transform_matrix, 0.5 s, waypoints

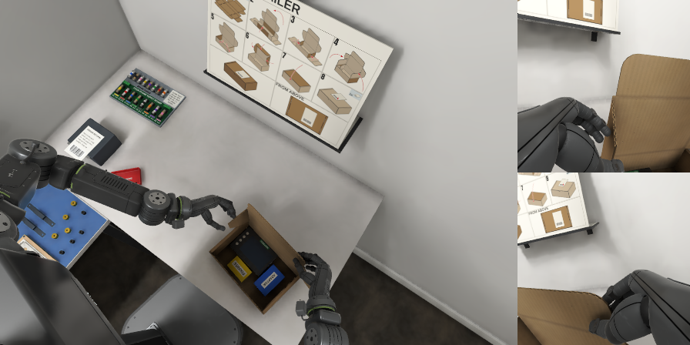R 471 -149 254, 0 81 -58, 100 1 1, 2, tips 14 32 105, 20 46 105, 3 46 105, -11 45 103, -23 43 92. L 413 62 190, 12 -74 -66, -99 -12 -4, 30, tips 13 -18 105, 18 -61 106, 3 -61 105, -10 -61 102, -23 -63 92. Base. Camera 321 -158 1112, 26 27 -93, 72 -70 0
right matrix: -0.011 1.000 0.000 0.471 0.580 0.006 0.814 -0.149 0.814 0.009 -0.580 0.254; gripper: 0.002; thumb: 0.014 0.032 0.105; index: 0.020 0.046 0.105; middle: 0.003 0.046 0.105; ring: -0.011 0.045 0.103; little: -0.023 0.043 0.092
left matrix: 0.047 -0.992 0.120 0.413 -0.658 -0.121 -0.743 0.062 0.751 -0.044 -0.659 0.190; gripper: 0.030; thumb: 0.013 -0.018 0.105; index: 0.018 -0.061 0.106; middle: 0.003 -0.061 0.105; ring: -0.010 -0.061 0.102; little: -0.023 -0.063 0.092
base: 0.000 0.000 0.000

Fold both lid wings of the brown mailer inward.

right matrix: 0.042 0.997 0.060 0.469 0.573 -0.073 0.816 -0.184 0.818 0.001 -0.575 0.251; gripper: 0.025; thumb: 0.013 0.021 0.105; index: 0.019 0.057 0.106; middle: 0.003 0.057 0.105; ring: -0.010 0.058 0.102; little: -0.023 0.057 0.092
left matrix: -0.027 -0.999 0.030 0.437 -0.652 -0.005 -0.759 0.093 0.758 -0.040 -0.651 0.239; gripper: 0.013; thumb: 0.013 -0.033 0.102; index: 0.018 -0.051 0.104; middle: 0.003 -0.056 0.105; ring: -0.010 -0.057 0.102; little: -0.023 -0.059 0.092
